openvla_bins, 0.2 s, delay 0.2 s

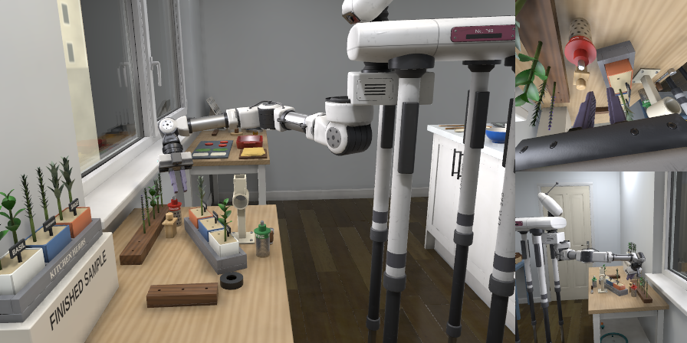R -257 57 1386, 24 92 -31, 93 -12 36, 20. Base. Camera 539, -3 -97 -25

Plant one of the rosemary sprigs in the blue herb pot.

117 123 166 128 169 139 46 128 128 128
